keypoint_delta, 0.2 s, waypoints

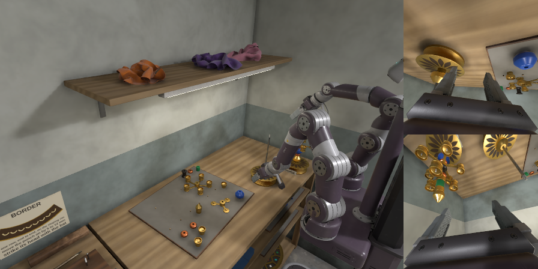R 539 465 1241, -34 79 51, -83 0 -55, 94. L 319 754 1057, -22 79 57, -93 0 -36, 62. Base. Camera 843, 1 43 90, 100 -2 0

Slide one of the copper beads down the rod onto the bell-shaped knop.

R500500500500500500500500500 L466499465483499477472500500
